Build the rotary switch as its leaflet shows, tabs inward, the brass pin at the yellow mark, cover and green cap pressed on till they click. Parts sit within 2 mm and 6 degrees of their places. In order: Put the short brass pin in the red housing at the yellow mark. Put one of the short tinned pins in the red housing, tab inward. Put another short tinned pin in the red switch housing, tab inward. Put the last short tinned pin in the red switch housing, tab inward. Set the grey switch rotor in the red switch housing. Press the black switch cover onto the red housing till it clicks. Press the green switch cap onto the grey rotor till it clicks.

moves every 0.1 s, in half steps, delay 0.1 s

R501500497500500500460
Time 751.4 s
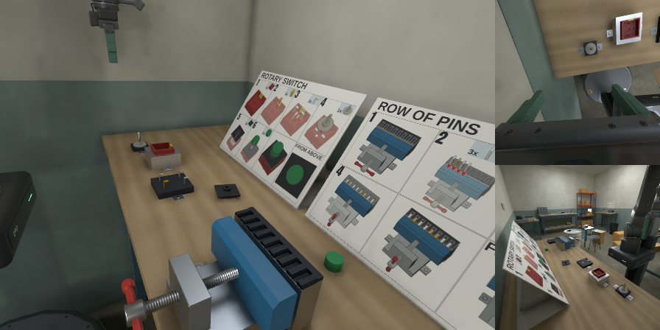C525 R402522464500600500543500410110e367432384

R511506483500500500460
R529518462502498499460
R545528442501498497460
R553534428501498497460
R558538425501498497463
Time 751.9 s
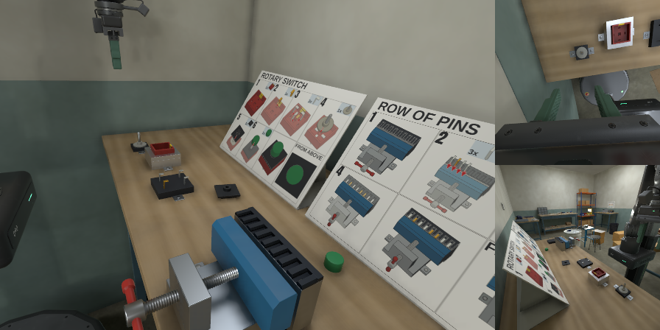C525 R409527455501600500544500410045e367431380

R560538422502498495500
R560538424
R558538425501498496500
R558538425501496496500
R558538423
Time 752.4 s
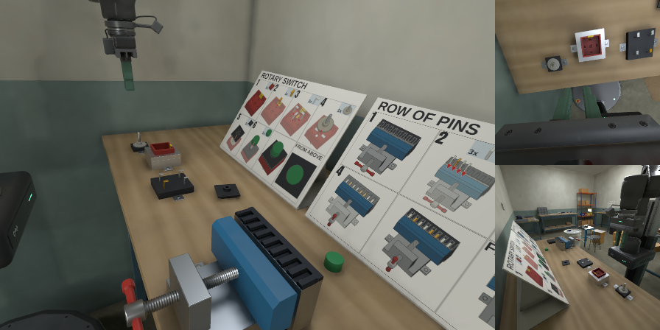C525 R425538434504600502546500411018e370430374

R560538422501498497500
R560540424501498496500
R560540424501498496500
R558538425501496496500
R561538426501496496500
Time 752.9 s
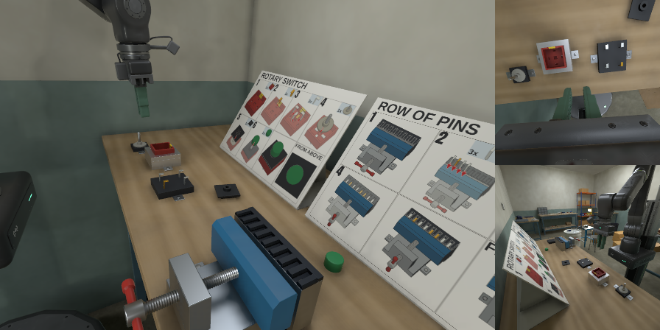C525 R441549413506600504548501412018e376431374

R560540424501498496500
R559540427501498496500
R556538430501498496500
R544538444
R527542467
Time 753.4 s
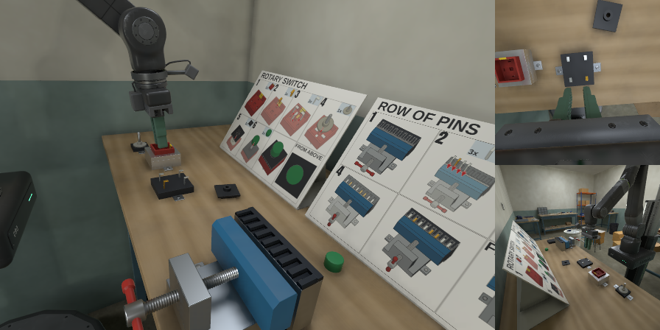C525 R456559393508599506550501414018e388433374

R512542485499500498500
R503542497
R500530500
R497514499
hold
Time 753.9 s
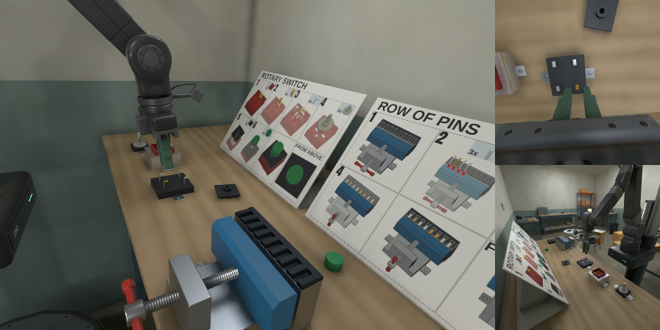C525 R459570390509599505550500414018e398437378

R497498499
hold
hold
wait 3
R496522501
R496546501
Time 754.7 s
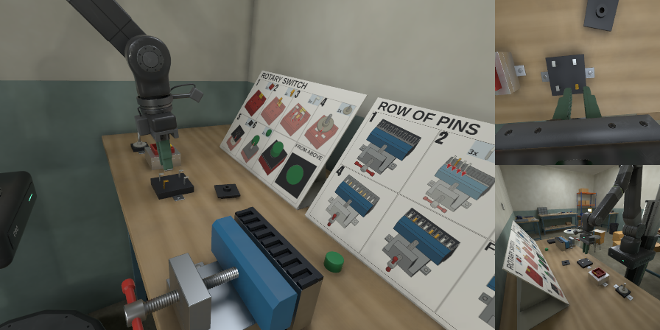C525 R459570390509599505550500414018e399437378

R499548503
R498534501
R497516499
R497504499
hold
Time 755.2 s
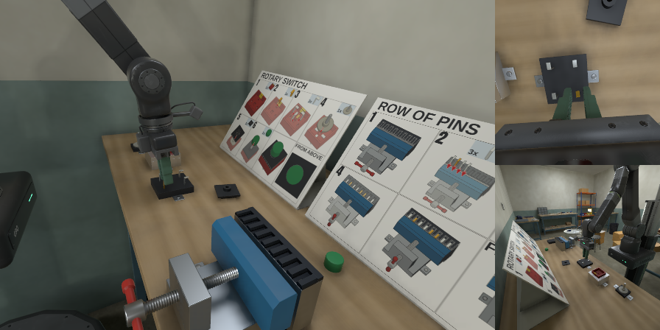C525 R459579390509599505550500414018e406441382

R497498499500498500482
hold
hold
R500500500
hold
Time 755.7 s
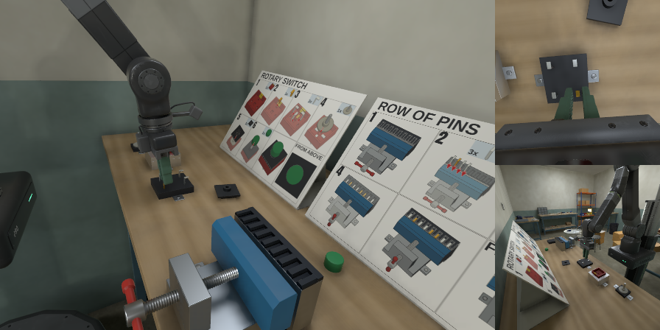C525 R458579390509599505551500414006e406441382

hold
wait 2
R500476500
R498452501502498499500
R496432508501486497500
R494426515500470500500
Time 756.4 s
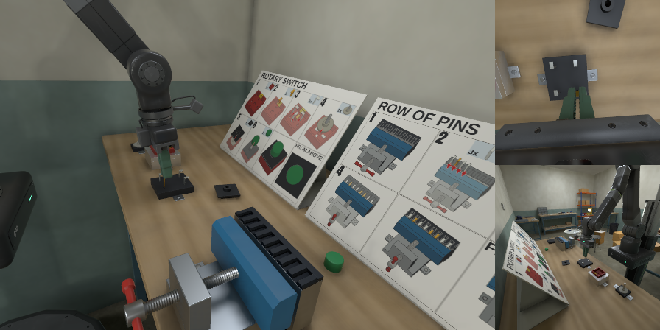C525 R459574390509599506552500414006e402439380

R491450529500448500500
R488482538500428500500
R487498543500420500500
R487500541502420499500
R487498541502420499500
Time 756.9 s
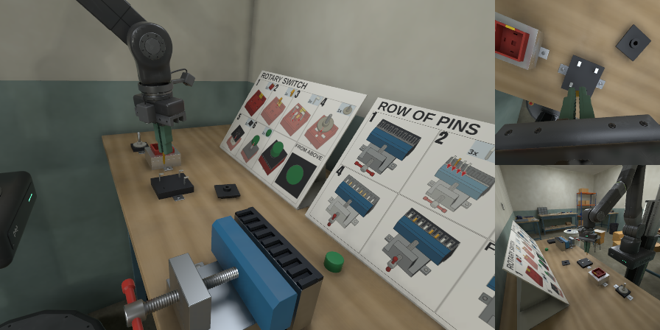C525 R456564398505599510588500452006e394436378

R487498541502418499500
R485500541501418502500
R486500539501420502500
R486500539502420499500
R486498539502420499500
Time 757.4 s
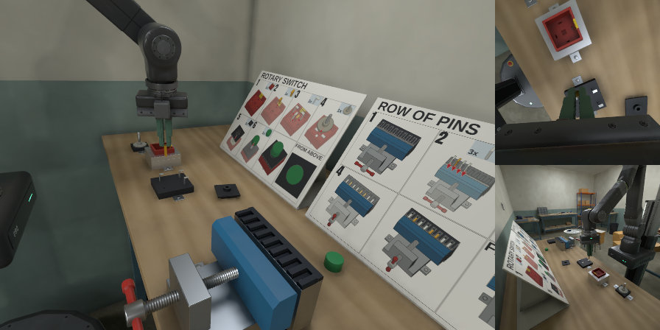C525 R453564410496599511596501527006e396437382

R486498539503418501500
R486498539503418501500
R487500536500420500500
R487500536500420500500
R488498538502420499500
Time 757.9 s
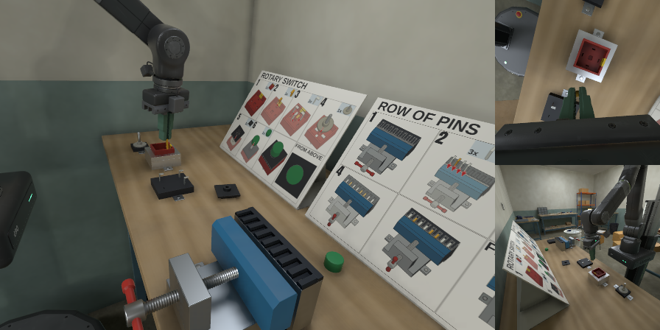C525 R450564421489599506549500587006e397440389

R487498536503420501500
R487498536501420502500
R489500536500420500500
R490510531500430500500
R492520526500444500500
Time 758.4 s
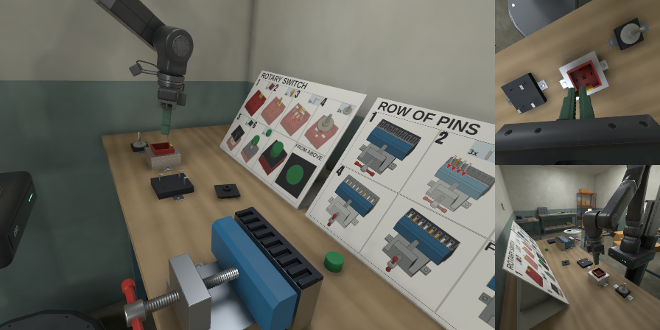C525 R447564431487599496475500597006e397442397

R496528514502466499500
R499534503
R499522496
R497506497500500500500
R497498499
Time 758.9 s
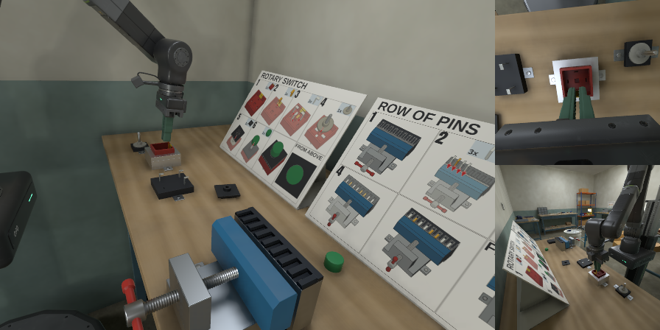C525 R446571435488599493449500586006e400446403

hold
hold
R499502496
R496506495
R499506496
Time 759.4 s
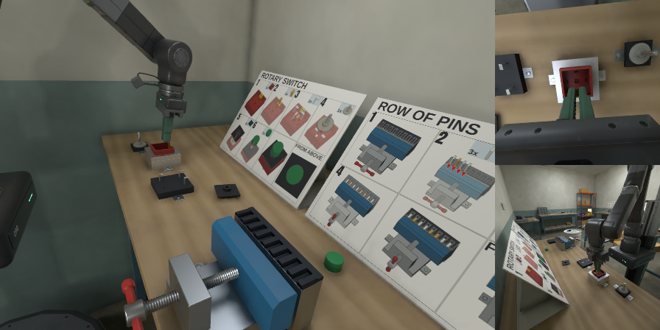C525 R446571435488599493449500586006e400446403

R502502499
R503500501
R503500501
R500500500
R497500499
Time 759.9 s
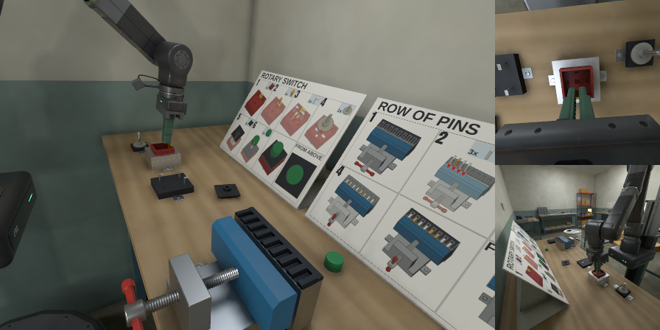C525 R446572435488599493449500586006e401447404

R497502499
R499504498
hold
hold
hold
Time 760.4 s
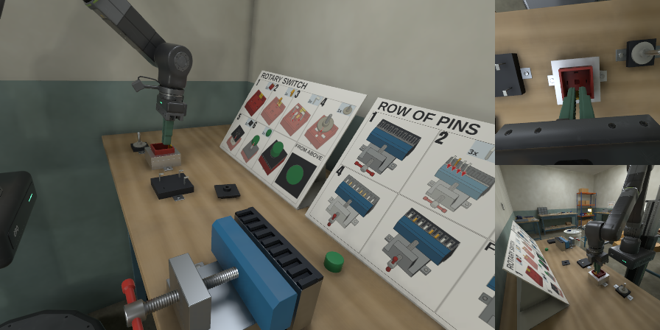C525 R446573435488599493449500586006e401447404

R499510498
R499520498
R499524498
R497522499500500500510
R497512499500500500508
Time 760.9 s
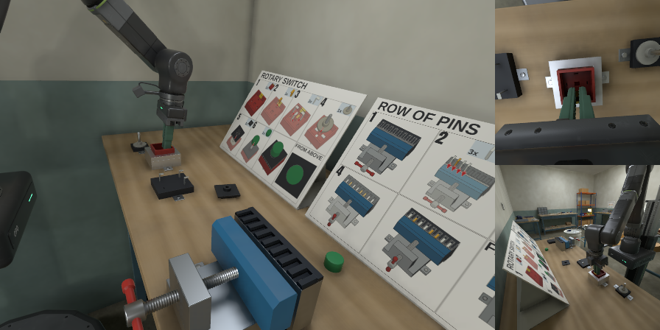C525 R446578435488599493449500586006e402449406

R499504498
hold
hold
hold
hold
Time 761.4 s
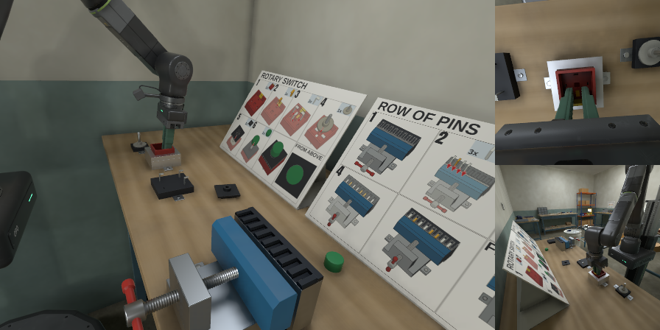C525 R446579435488599493449500586014e403450407

hold
hold
hold
hold
hold
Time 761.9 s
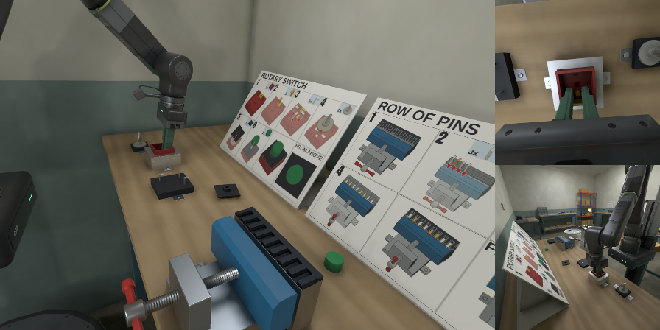C525 R446579435488599493449500586014e403450407

hold
hold
hold
hold
hold
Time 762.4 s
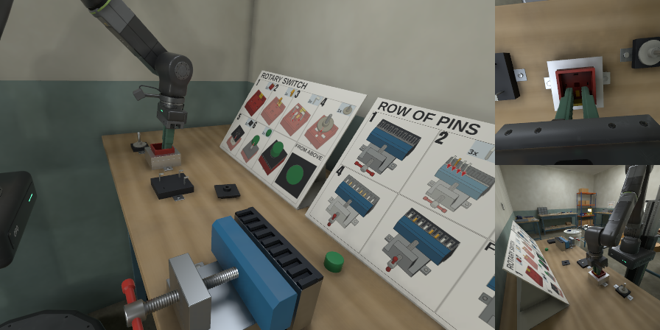C525 R446579435488599493449500586014e403450407

hold
R499466496500504500500
R502440493500514500505
R508452480502542499500
R515480471500568500500
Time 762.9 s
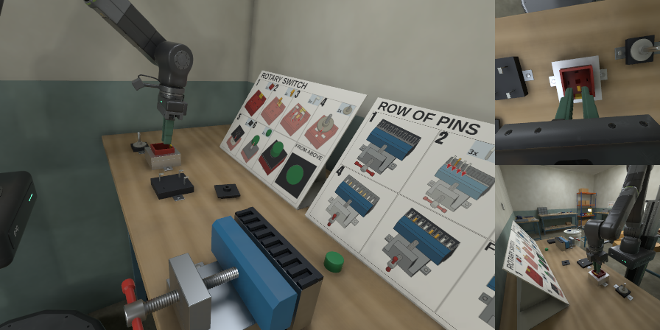C525 R447571434487599494457500590014e401447403

R520492466500578500500
R520498466499580498500
R518498466499582498500
R518498466500582500500
R520498466500580500500
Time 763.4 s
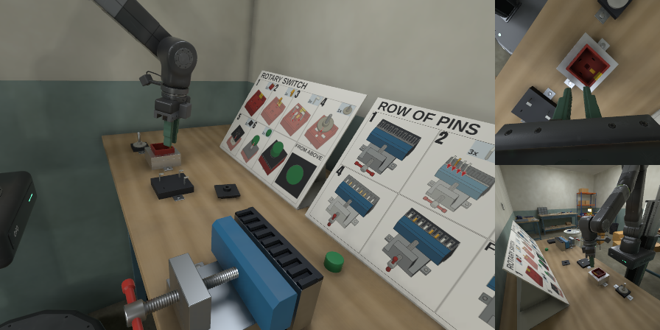C525 R452570425487599505531500595019e402444396

R520500466497580499500
R520500466497580499500
R520498466499580498500
R519498464500582500500
R520498466500582500500
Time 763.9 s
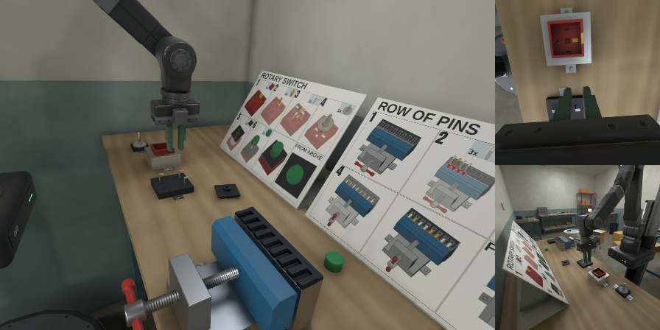C525 R458570416494599511589500546019e403442389

R522500465500580500500
R521500463498580501500
R521498463498580501500
R521498463497582499500
R519498464497582499500
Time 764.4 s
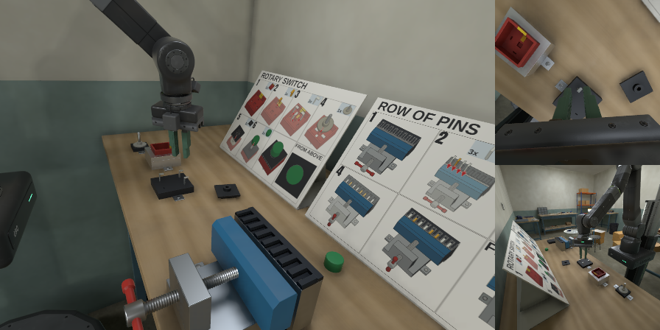C525 R464570406503599512596501471019e404441384

R519500464500580500500
R519504464500578500500
R518510466498570501500
R510524480498546501500
R502534493500518500500
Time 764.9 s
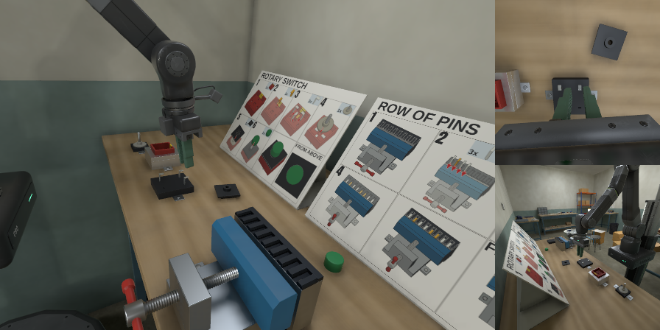C525 R469572397509599506554500416019e406441382

R499524498
hold
R497500499
hold
hold
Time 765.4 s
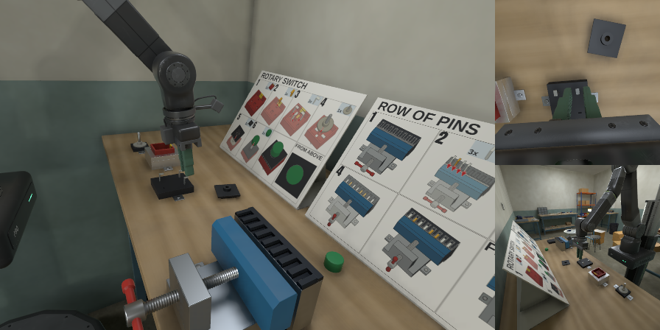C525 R470576397509599506551500414019e410443384

hold
R497512499
R497522499500500500482
R498516501
R498504501
hold
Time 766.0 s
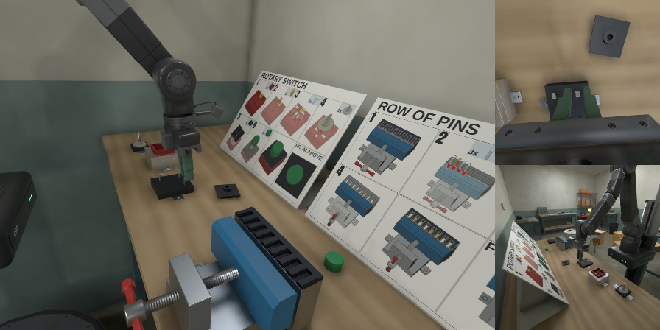C525 R470579397509599506551500414019e412445385

hold
hold
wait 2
R497478499
R498456501500502500500
R495434504499508498500
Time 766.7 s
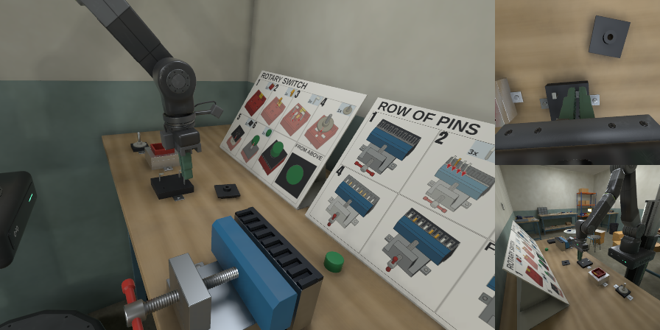C525 R469578397509599506551500414006e411444384

R488426513500516500500
R474446534500540500500
R461478554500564500500
R455496564499572498500
R455498564501574497500
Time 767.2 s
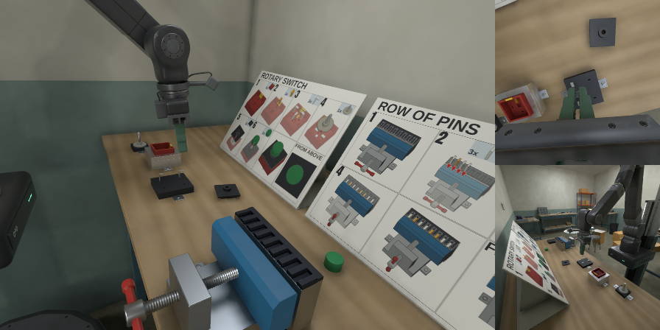C525 R464564404511599502523500403006e398438383

R454498563502574499500
R454498563502574499500
R454500563501576497500
R454500563501576497500
R453498561500574500500
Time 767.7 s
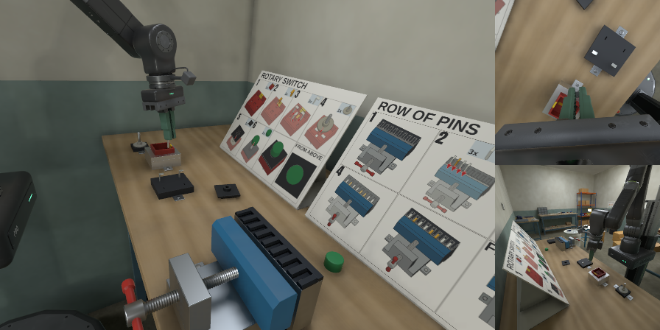C525 R452564422512599494455500411006e392439392

R456500557500568500500
R466512543500552500500
R479524524500534500500
R491532510502516499500
R496532501
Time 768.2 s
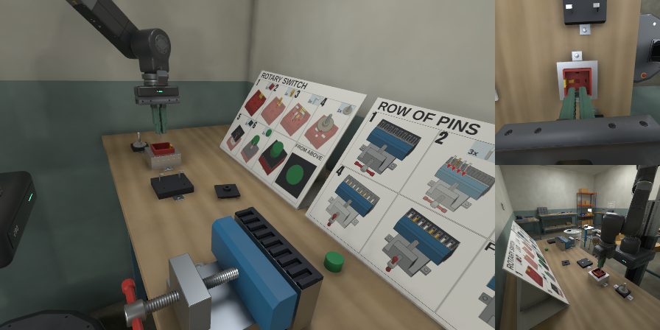C525 R443567435507599488415500447006e390442401

R499520498
R499506498
hold
hold
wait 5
R499502498
